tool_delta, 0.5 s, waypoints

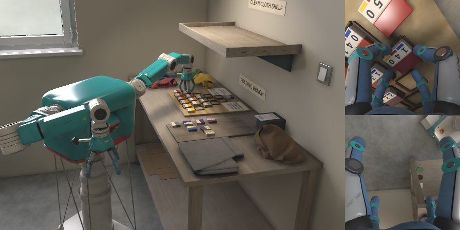R -243 667 1141, 1 100 1, 58 -1 82, 126, tips 0 -73 123, 72 0 123, 0 72 123, -72 0 123. L 105 778 2347, 0 100 0, -23 0 97, 48, tips 0 30 123, 31 0 123, 0 -31 123, -31 0 123. Base. Camera 1623, 0 38 93, 100 -1 0

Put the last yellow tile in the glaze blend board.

R500500500 L506431474500500501505t500503500i503500500m500498500r497500500 B500500500
